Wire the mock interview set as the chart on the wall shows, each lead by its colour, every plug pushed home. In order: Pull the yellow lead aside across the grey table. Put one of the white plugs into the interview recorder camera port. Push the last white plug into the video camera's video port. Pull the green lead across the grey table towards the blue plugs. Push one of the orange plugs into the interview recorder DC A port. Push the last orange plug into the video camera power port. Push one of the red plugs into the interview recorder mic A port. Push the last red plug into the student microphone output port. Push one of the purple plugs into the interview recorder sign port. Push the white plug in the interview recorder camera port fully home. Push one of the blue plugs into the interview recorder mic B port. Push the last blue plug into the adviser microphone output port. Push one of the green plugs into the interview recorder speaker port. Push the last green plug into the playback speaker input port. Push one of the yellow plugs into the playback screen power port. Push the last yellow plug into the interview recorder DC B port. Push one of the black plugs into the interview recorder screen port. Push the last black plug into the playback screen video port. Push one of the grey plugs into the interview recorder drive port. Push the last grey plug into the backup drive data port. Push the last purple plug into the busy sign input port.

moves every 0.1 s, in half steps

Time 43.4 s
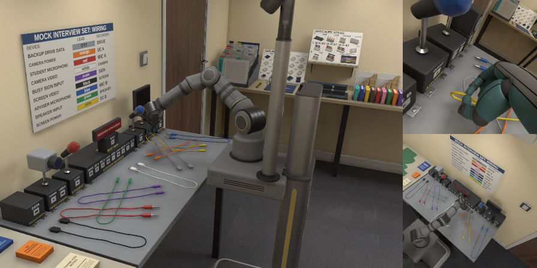C521 R442674701469594512537500593000t515531590i516543592m506538554e517592662

R506386501499508497500t500505498i501494497
R508386501499508497500t500506497m500500499
R507386499499510497500t500507497i501493496
R510386498499510497500t501508496i502492495
R512386499499512497500t501509496
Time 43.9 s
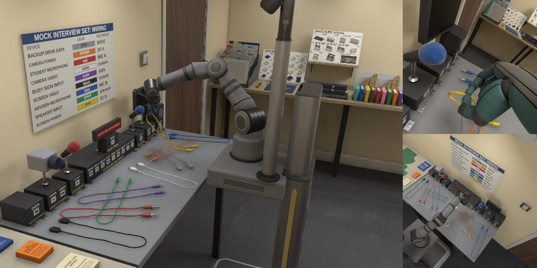C521 R444648701471595514543500590000t515531591i516543592m506538553e522582658

R513386499497512497500m500500499
R517388501497514497500
R518388499497514497500
R522388499498514495500
R528390497498514495500t501507496i502493495
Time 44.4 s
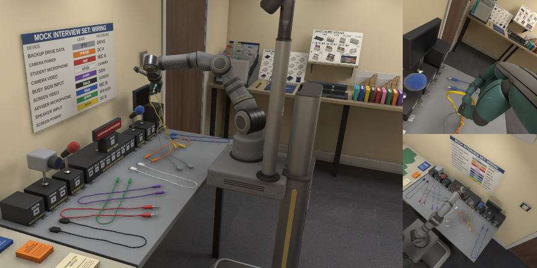C521 R447625701474596515551501586000t515531591i516543592m506537553e525577653

R536394494498516495500t501506497i502493496
R548400486499516497500t501507496
R562410480499516497500t501508496i502492495
R575422475499514497500
R585434468497514497500
